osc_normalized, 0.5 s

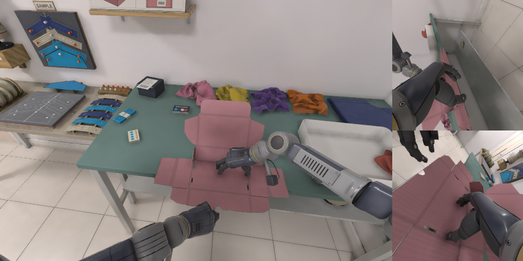R 564 -66 817, 22 2 -98, 1 100 2, 84, tips 14 -3 124, 23 97 125, 6 96 125, -9 40 66, -21 39 60. L 390 43 809, 70 15 -70, -15 99 7, 43, tips 15 -18 125, 23 -76 125, 6 -76 125, -10 -40 66, -22 -39 60. Base. Head 8 42. Camera 111 11 1420, 74 10 -67, 14 -99 0

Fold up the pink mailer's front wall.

[0.000, 0.000, 0.000, 0.000, 0.000, 0.000, -0.45, 0.005, 0.003, 0.006, -0.001, -0.011, -0.002, 0.000, 0.000, 0.000, 0.000, 0.000, 0.000, 0.000, 0.000, 0.000, 0.211, -0.028, -0.083, 0.000, 0.000, 0.000, 0.10, 0.000, 0.000, 0.000, 0.000, 0.000, 0.000, 0.000, 0.000, 0.000, 0.000, 0.000, 0.000, 0.000, 0.000, 0.000, 0.000, 0.000, 0.000, 0.000, 0.000]
